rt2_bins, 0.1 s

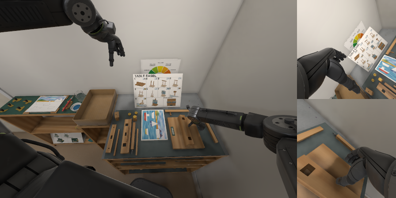R 549 -182 91, 2 18 -98, 36 -92 -16, 56, tips 13 5 105, 18 74 105, 3 74 106, -10 75 102, -23 76 92. L 498 274 530, 0 0 -100, -100 0 0, 81, tips 13 10 103, 18 -89 104, 3 -90 105, -11 -90 102, -24 -88 86. Base. Head 17 46. Camera 131 24 721, 66 20 -72, 29 -96 0

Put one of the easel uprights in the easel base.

0 136 112 126 125 121 127 99 128 132 129 128 124 128 128 123 128 128 124 128 128 124 128 128 128 128 128 128 128 0 128 128 128 128 128 128 128 128 128 128 128 128 128 128 128 128 128 128 128 128
